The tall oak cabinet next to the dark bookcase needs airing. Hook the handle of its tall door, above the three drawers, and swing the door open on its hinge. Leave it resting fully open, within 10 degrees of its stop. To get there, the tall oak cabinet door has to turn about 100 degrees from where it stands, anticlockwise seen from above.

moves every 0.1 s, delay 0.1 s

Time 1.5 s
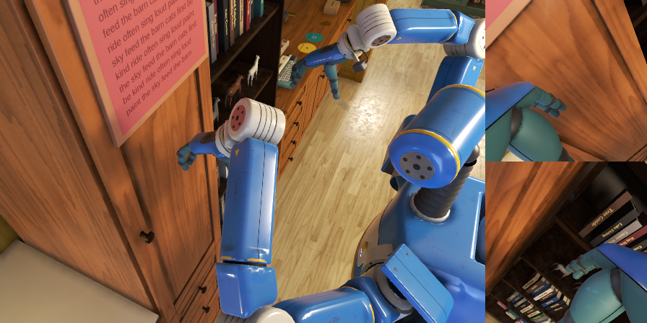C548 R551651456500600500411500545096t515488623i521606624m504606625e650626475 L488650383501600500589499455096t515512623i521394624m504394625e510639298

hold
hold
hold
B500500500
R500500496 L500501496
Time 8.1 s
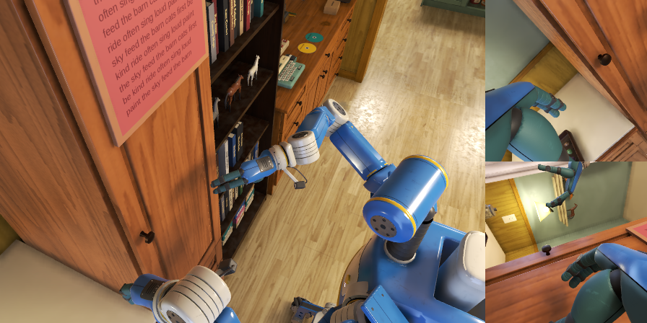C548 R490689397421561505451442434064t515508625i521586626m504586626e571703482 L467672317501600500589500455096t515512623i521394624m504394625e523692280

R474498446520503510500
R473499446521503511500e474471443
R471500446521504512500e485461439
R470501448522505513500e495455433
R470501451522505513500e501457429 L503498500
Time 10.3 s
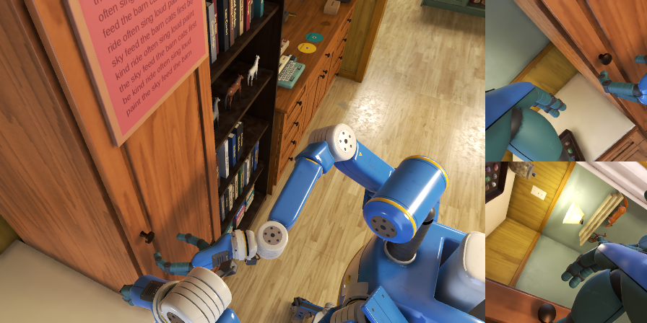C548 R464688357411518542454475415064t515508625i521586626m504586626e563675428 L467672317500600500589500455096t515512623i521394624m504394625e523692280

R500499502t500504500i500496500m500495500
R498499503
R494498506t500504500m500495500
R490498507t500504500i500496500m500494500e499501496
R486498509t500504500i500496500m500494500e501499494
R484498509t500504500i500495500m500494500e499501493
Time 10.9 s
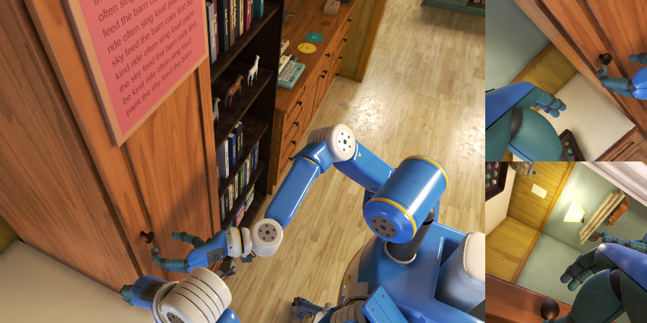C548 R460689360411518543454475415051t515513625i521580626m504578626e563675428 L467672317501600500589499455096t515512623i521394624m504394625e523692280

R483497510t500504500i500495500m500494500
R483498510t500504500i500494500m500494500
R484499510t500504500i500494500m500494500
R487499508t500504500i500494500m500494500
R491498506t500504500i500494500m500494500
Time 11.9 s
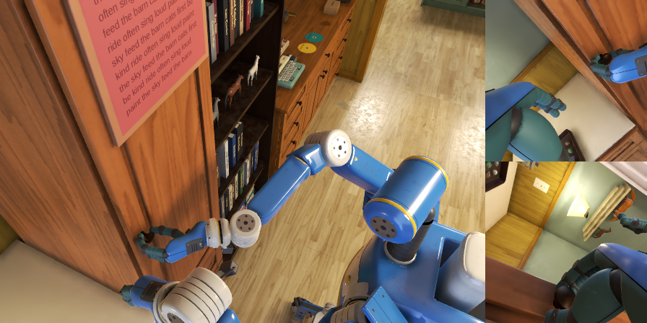C548 R450688364411518542454475415020t516526625i521562626m504559626e560679427 L467672317500600500589500455096t515512623i521394624m504394625e523692280

Rt500506500i500493500m500494500
Rt500506499i500499499m500494499
Rt500502499i500495498m500499499
Rt501516495i499487495m500495497
Rt503529489i499479492m500491495
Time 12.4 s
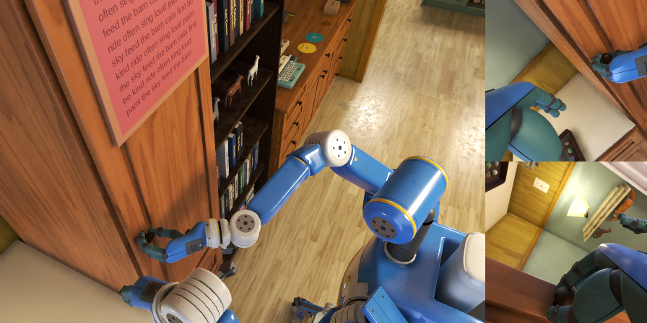C548 R450688364411518542454475415013t516530624i521559626m504557625e560679427 L467672317501600500589500455096t515512623i521394624m504394625e523692280

Rt504537483i498474488m501486493
hold
R505498501i496478489
R507498500500499500500m500487494
R511499498500498499500
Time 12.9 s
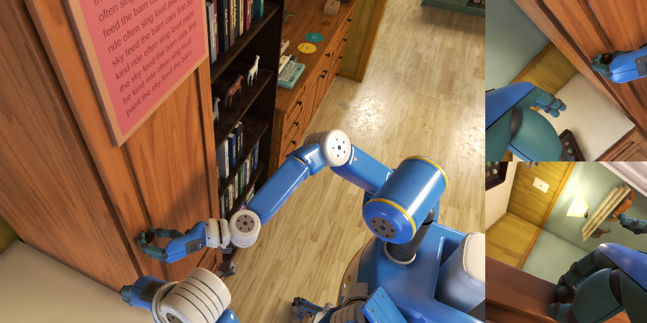C548 R450688364411516542455475414010t516532624i523556625m505557625e560679427 L467672317501600500589499455096t515512623i521394624m504394625e523692280

R515498497499496499500
R521498495499495499500i496478489m501485493
R526497493499494499500
R532498493500492499500
R537498493500489499500
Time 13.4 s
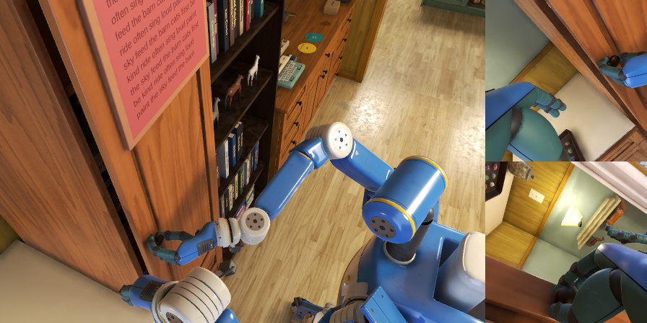C548 R458688361407516533464475410010t515532624i522556625m504557625e563676434 L467672317501600500589500455096t515512623i521394624m504394625e523692280

R544498494499487498500
R552497495499484497500 L502498501
R559497497499482496500
R563498500499481496500
R564498505499481496500m501487494
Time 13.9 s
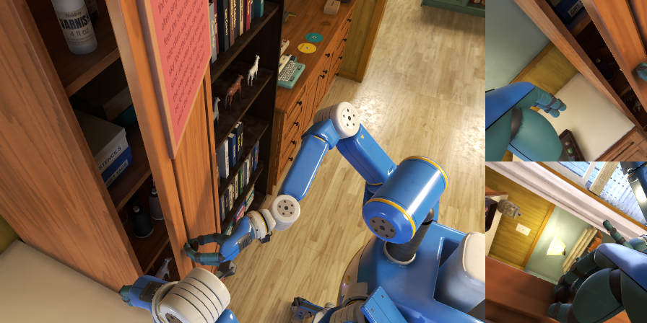C548 R481688358402519506489475404010t516532624i522556625m504557625e571673452 L467672317501600500589499455096t515512623i521394624m504394625e523692280

R563498509500481496500
R562498513500480496500
R561498517500480496500
R560498521500480496500
R558498524501481496500
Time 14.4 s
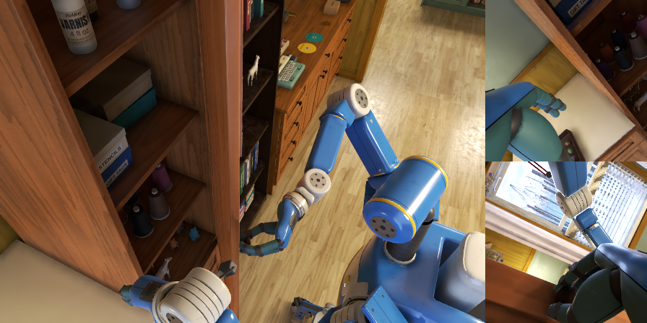C548 R510688362406522473521475405010t516532624i522556625m503557624e585677474 L467672317501600500589499455096t515512623i521394624m504394625e523692280

R557498528501481495500
R555498532501480495500
R552498536501480495500
R550498539502480496500
R547498542502481496500
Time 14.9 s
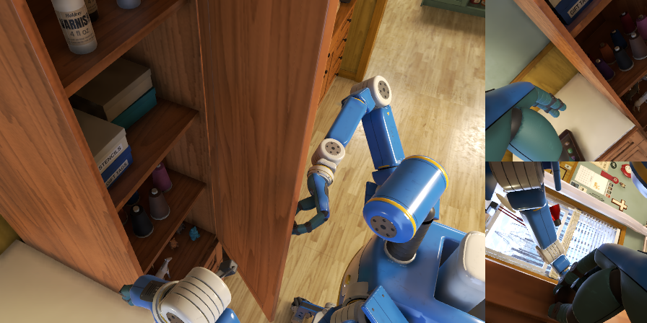C548 R536688376421526444551476417010t516531624i522556625m503557624e608683490 L467672317501600500589499455096t515512623i521394624m504394625e523692280

R544498544502481496500
R540498547503480496500
R537498550503480496500
R533498551504481497500
R529498552504482497500
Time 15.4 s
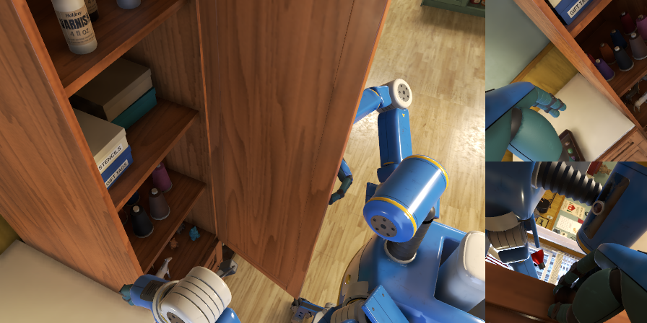C548 R556688397444529422575476438011t516531624i522556625m503557623e627693497 L467672317501600500589500455096t515512623i521394624m504394625e523692280

R524498549504483497500e513508503
R519498545503485497500e507505502
R514498537503488497500e502502501
R510498530503490498500
R507498522503493498500
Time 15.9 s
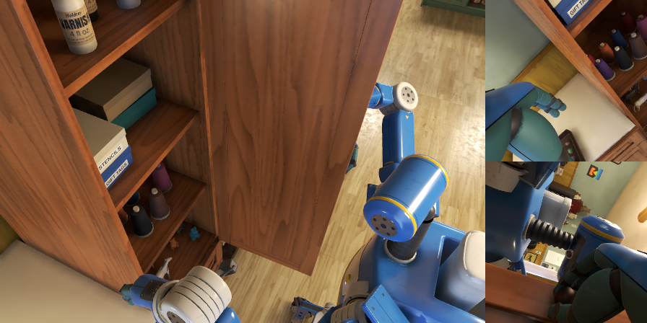C548 R565688417465531412587476457011t516531624i522556625m503557623e631696499 L467672317500600500589500455096t515512623i521394624m504394625e523692280

R505498515503496499500
R503498509503498499500
hold
hold
hold
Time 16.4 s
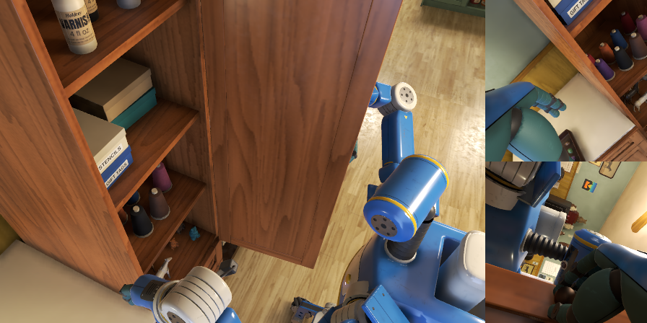C548 R567688421470532410589476462011t516531624i522556625m503557623e630697499 L467672317500600500589500455096t515512623i521394624m504394625e523692280

hold
hold
Rt504537482i497477489m502488497
R500498500
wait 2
Rt501520493i498487495m501494499
R501499501t499500500i500499500m500499500
R502499502t500498500i500502500m500502500
R502499503t500497500i501503500m500505501
Rt500492499i500513499m500512501
R502499502t499478499i500522499m500525502
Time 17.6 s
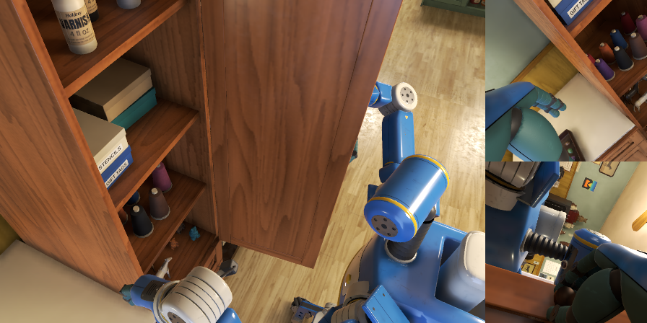C548 R567688422470533411589476461017t516527624i522560626m504559623e631697499 L467672317500600500589500455096t515512623i521394624m504394625e523692280

R503499501t499470500i499537498m500542500
R503499501t499467499i499535499m500542499
R502499501t500478499m500528499
R502499502i499509500m500510500
R503499505i500504499
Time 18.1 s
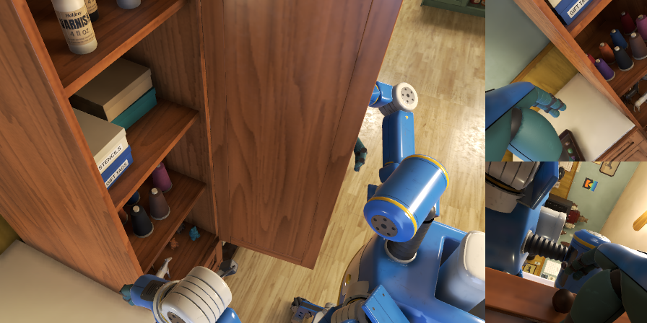C548 R567688422470534411589476461096t515489623i521604624m504608624e631697499 L467672317500600500589500455096t515512623i521394624m504394625e523692280

R504499508t500499500
R506499515i500501500
R509499521
R511499528
R512499531
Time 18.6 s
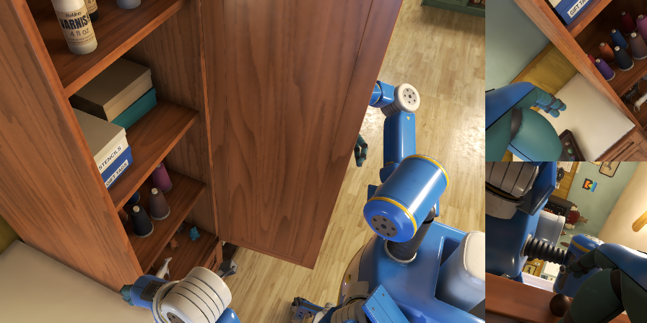C548 R569688429470534411589476461096t515487623i521605624m504607625e635699499 L467672317501600500589500455096t515512623i521394624m504394625e523692280

R512499530
R510499526
R508499518
R505499511
hold
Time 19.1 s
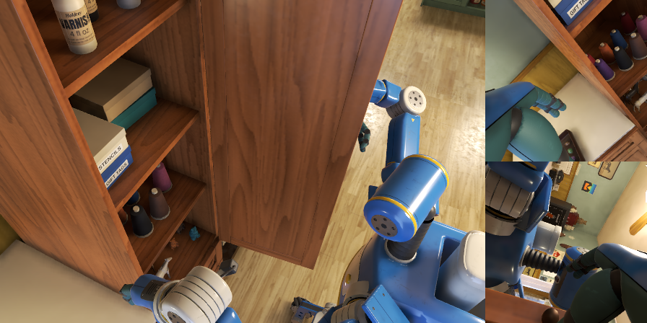C548 R573688441470534411589476461096t515487623i521606624m504607625e640701499 L467672317500600500589500455096t515512623i521394624m504394625e523692280

hold
hold
hold
hold
hold
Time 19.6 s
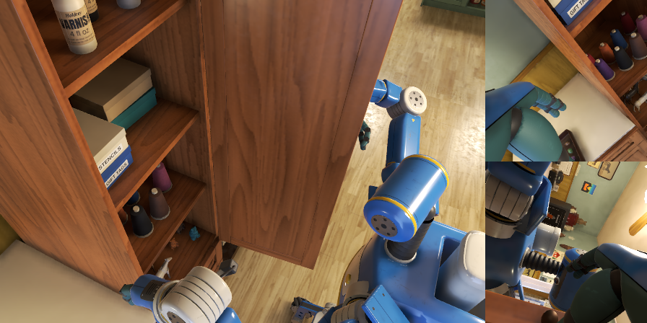C548 R573688441470534411589476461096t515487623i521606624m504607625e640701499 L467672317500600500589500455096t515512623i521394624m504394625e523692280

hold
hold
hold
hold
hold
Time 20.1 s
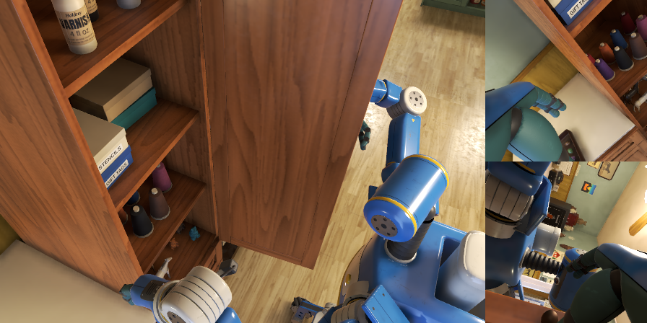C548 R573688441470534411589476461096t515487623i521606624m504607625e640701499 L467672317500600500589500455096t515512623i521394624m504394625e523692280

done
